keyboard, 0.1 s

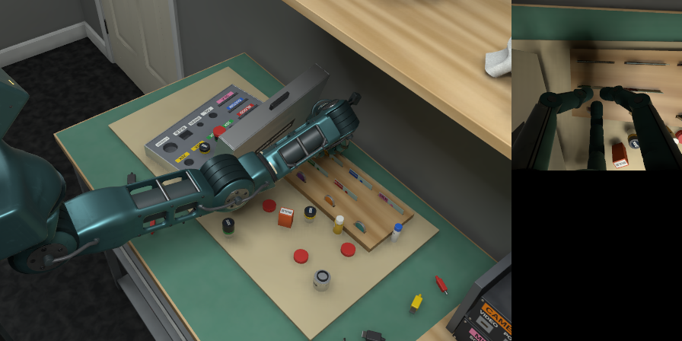R 185 931 909, 9 97 23, 21 21 -96, 12, tips 0 -15 152, 12 7 153, -13 7 153. Base. Camera 1900, 1 75 67, 100 -1 0

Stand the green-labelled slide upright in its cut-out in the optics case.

> f4
